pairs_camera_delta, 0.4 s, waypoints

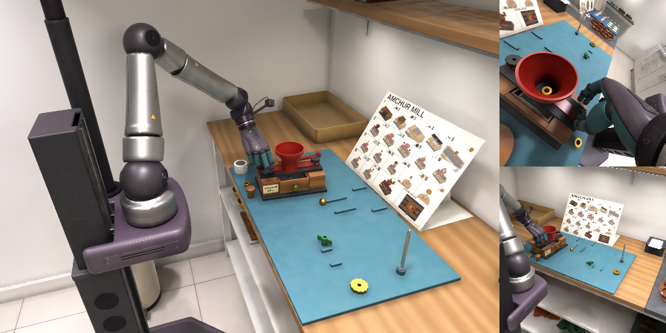R 50 -1 1247, 18 82 54, 36 46 -81, 38, tips 10 17 125, 24 70 126, 6 70 125, -10 41 66, -21 40 59. Base. Camera 748, -5 -86 -51

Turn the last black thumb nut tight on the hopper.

position x=+21 y=+8 z=-16 rotation rx=+0.0 ry=+0.0 rz=+0.0 grip=-12 thumb thumb_x=+7 thumb_y=+6 thumb_z=+0 index index_x=+0 index_y=+0 index_z=+0 middle middle_x=+0 middle_y=+0 middle_z=+0 little little_x=-1 little_y=+0 little_z=-1 | base forward=+0 left=+0 turn_left=-0.1
